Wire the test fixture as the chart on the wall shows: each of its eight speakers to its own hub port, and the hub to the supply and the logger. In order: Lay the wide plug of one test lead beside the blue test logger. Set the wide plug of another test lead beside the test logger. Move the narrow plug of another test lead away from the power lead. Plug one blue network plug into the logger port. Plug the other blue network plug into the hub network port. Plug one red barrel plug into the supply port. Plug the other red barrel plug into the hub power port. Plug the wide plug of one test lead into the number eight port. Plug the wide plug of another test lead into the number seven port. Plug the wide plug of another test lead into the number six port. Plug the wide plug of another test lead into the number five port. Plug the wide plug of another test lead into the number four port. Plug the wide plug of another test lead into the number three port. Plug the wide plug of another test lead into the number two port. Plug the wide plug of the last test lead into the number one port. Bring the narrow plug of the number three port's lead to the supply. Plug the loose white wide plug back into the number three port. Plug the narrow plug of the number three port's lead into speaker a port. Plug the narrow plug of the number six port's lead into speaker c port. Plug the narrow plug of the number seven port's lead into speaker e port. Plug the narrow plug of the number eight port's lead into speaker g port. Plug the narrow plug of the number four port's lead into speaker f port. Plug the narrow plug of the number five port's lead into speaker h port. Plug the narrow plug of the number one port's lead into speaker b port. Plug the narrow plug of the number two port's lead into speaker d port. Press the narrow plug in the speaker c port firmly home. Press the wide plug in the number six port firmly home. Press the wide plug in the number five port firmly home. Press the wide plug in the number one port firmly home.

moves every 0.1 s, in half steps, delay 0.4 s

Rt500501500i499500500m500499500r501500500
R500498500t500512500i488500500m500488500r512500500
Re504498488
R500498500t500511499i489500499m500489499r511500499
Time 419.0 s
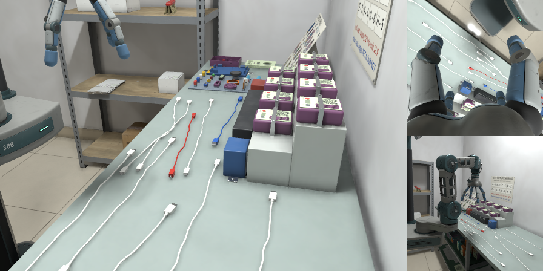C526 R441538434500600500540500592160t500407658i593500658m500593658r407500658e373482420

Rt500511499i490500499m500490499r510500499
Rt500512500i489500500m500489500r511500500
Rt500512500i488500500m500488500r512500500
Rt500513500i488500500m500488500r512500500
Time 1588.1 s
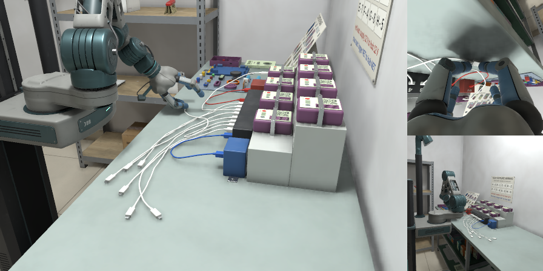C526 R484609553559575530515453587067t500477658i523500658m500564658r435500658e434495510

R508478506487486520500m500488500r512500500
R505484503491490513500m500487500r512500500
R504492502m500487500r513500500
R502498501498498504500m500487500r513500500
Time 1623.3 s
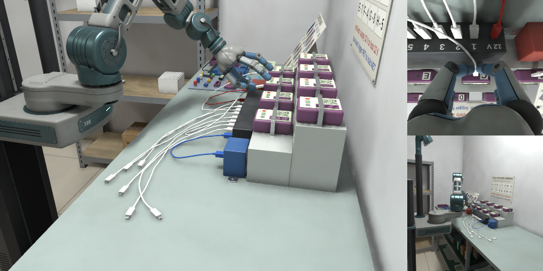C526 R543591537571568483564448557078t500486658i516500659m500583657r412500657e459500515

hold
R503498499500500504500
R504496500502500510500
R505492498502500514500
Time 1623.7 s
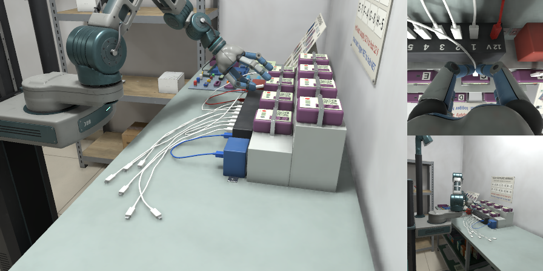C526 R543591537571569483564448557078t500486657i514500658m500583657r412500657e459500515

R505490498503500515500
R506490496503502511500
R508494497503502508500
R509496496
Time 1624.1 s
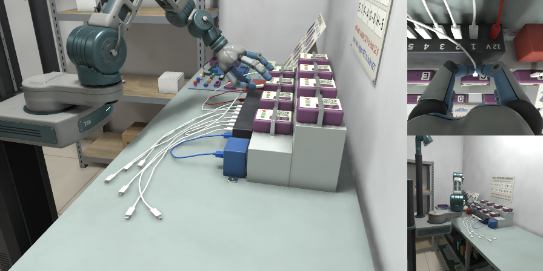C526 R543590537566573484567452557078t500486656i514500658m500583657r412500657e459499514

R510498494
R511498492
R513498491t500500502i499500500
hold
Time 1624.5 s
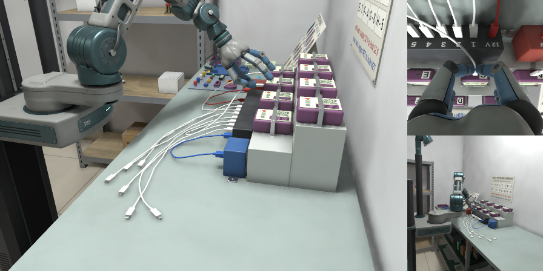C526 R544589537561578485570456556078t500486656i514500658m500583657r412500657e460498512

Rt500502502
Rt500506500i494500497
Rt500510497i492500496
Rt500514493i489500494
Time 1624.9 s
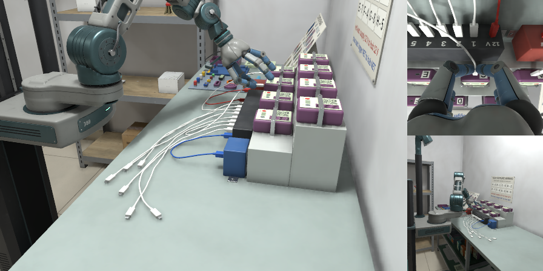C526 R544589537561578485570456556080t500484658i516500658m500583657r412500657e460498511

R507498499499500493500
R506498501498500490500
R505498503498500486500t500503496i496500499
R505498503497500483500t500504494i494500498
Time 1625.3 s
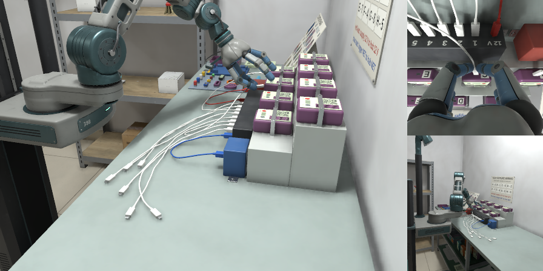C526 R544589536561578484571456556081t500483661i516500659m500583657r412500657e461498511

R505498503497500485500t500506493i492500497
R504498502497500487500t500509494i489500496
R503498499497500492500t500511496i487500495
Rt500512498i486500494
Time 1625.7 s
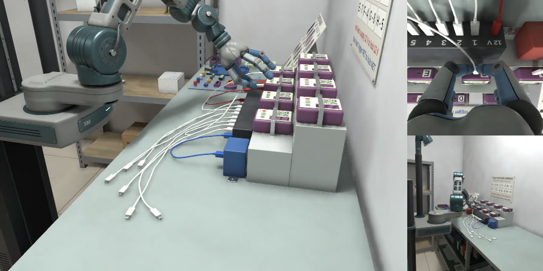C526 R544589537567572483567451557081t500484657i516500659m500583657r412500657e459499513

hold
Rt500500502i498500498
Rt500497502i497500497
Rt500505501i489500497
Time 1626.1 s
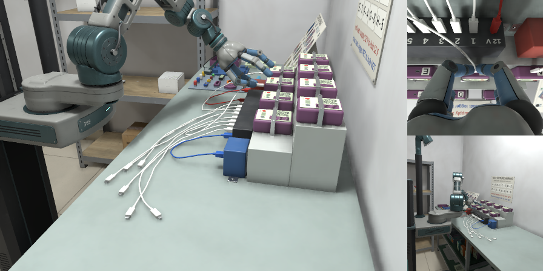C526 R544588537571568482564449558078t500486656i515500659m500583657r412500657e459499515

Rt500510499i491500498
Rt500515497
Rt500518493
Rt500520489
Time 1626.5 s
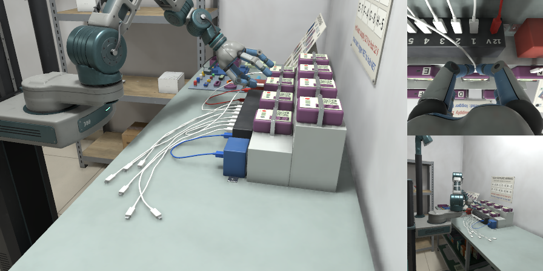C526 R544588537571569482564449558079t500485659i515500658m500583657r412500657e458499515

Rt500515489
hold
hold
hold
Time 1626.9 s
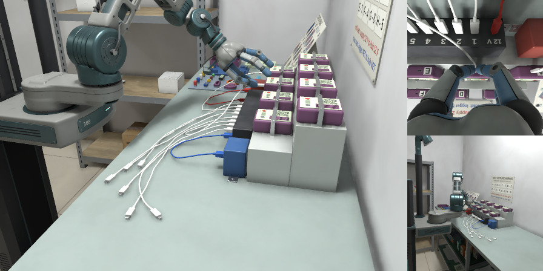C526 R543588537570569482564449557074t500490661i514500659m500583657r412500657e458499515

hold
R508502502
R506502501
R504502502
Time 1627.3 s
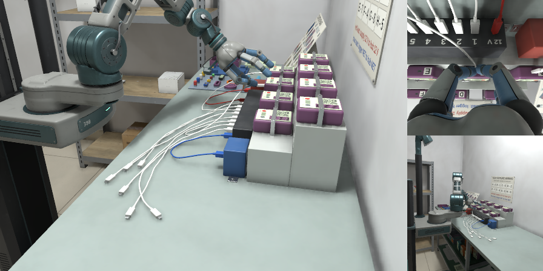C526 R543588537570569482564449557072t500492657i514500659m500583657r412500657e458499515

R501500503
R500500504
R498502504
R498502504
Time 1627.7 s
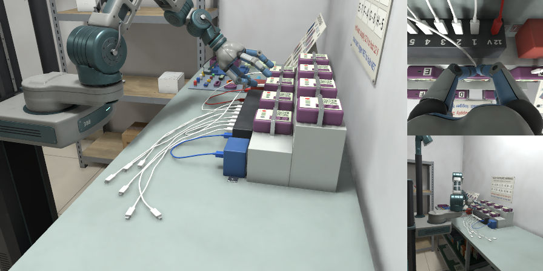C526 R543588537571569482564449557072t500493657i514500659m500583657r412500657e458499515

hold
hold
Rt500489499i508500500
hold
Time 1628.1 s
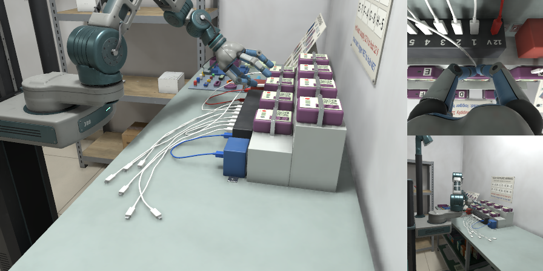C526 R543589537571568482564449557071t500493657i514500659m500583657r412500657e458499515

Rt500489498i508500500
Rt500487501i508500500
Rt500492502i504500499
Rt500496502
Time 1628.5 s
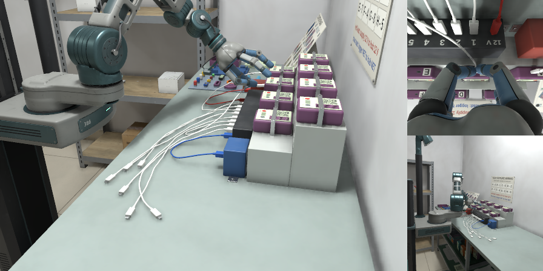C526 R543589537571568482564449557078t500486655i518500659m500583657r412500657e458499516

Rt500501501i500500499
Rt500501501
hold
hold
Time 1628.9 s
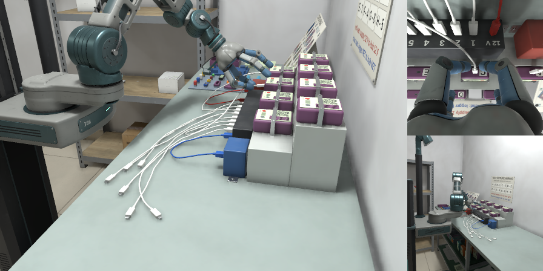C526 R543589537571568482564449557089t500475657i524500658m500583657r412500657e458499516

hold
R497496501
R497490501
R497482501501500503500
R497478501503500508500
R501474498504500518500
R506472496508500529500
R513470497509500539500
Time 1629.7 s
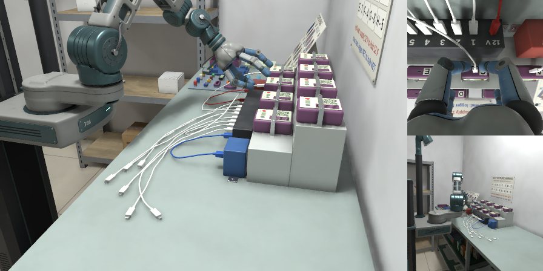C526 R543587538571568482564449557089t500475658i524500658m500583657r412500657e457498515

R517472497509500543500
R517476497510500541500
R515478497510500537500
R511482497508500529500
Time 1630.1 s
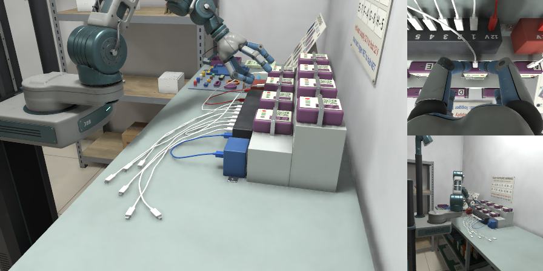C526 R543582537559579485571457555089t500476658i524500658m500583657r412500657e459495509

R508490497504500518500
R504496500503500508500
hold
hold
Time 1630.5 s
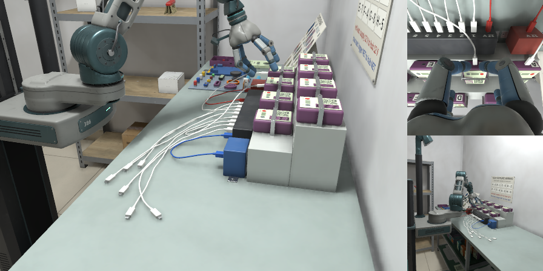C526 R545577537535593491581475553088t500476658i524500658m500583657r412500657e466497507

hold
R491500487t500502500i498500500m500488500r512500500
R481500470500504500500
R468500448500510500500m500488500r512500500
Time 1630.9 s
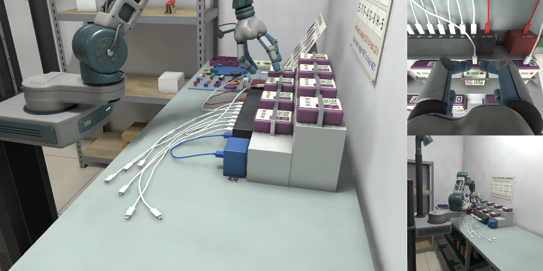C526 R546576537529595493582479552088t500476658i524500658m500583657r412500657e467497507

R456500433500514500500m500488500r511500500
R449500420500520500500m500488500r512500500
R446500412498526499500m500488500r512500500
R444502411498528499500m500488500r511500500
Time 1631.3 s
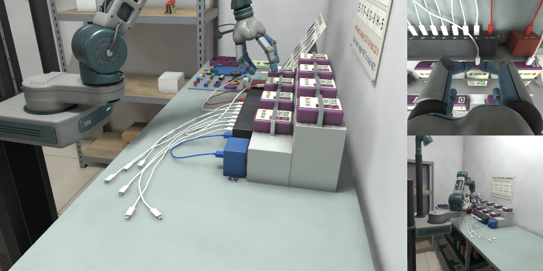C526 R544576534529595492583479552079t500477658i523500658m500575658r421500658e466496504

R444502413498530499500m500488500r512500500
R444500411498530499500m500488500r512500500
R444502411498530499500m500488500r512500500
R444502411498530499500m500488500r512500500
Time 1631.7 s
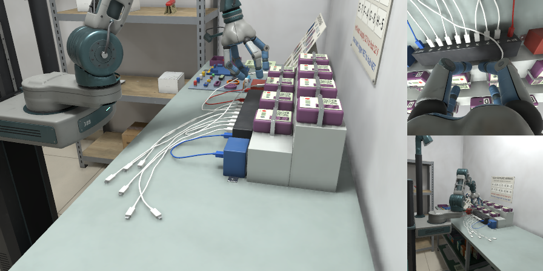C526 R534577518529595488589478539065t500477658i522500658m500561658r435500658e457490493

R444500411498530499500m500488500r512500500
R444500411498530499500m500487500r513500500
R444502413497530501500m500487500r513500500e459494452
R444502411497530501500m500487500r513500500
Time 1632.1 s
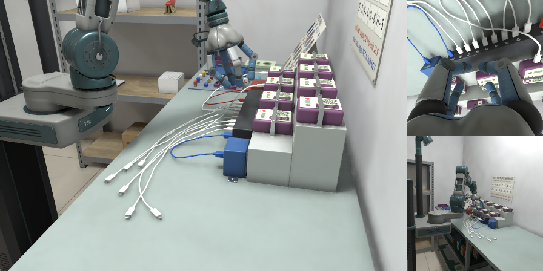C526 R520577496527594480596476517049t500477658i522500658m500545658r450500658e444485480

R444502411497530501500m500494500r513500500
R445502414496530498500m500495500r506500500
R445502414496530498500r506500500
R444500411497530501500
